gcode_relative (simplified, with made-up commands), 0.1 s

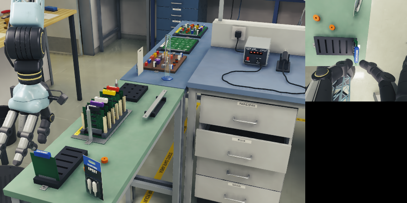R 267 -544 899, -5 -6 -100, -65 -76 8, 16, tips 0 -21 176, 30 122 159, 0 18 178, -30 125 157. Camera 258 -1472 1470, 32 83 -46, 93 -36 0

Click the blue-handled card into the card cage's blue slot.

G91 G1 X-0.8 Y-2.3 Z-3.4 A0.0 B0.0 C0.0 S15.1
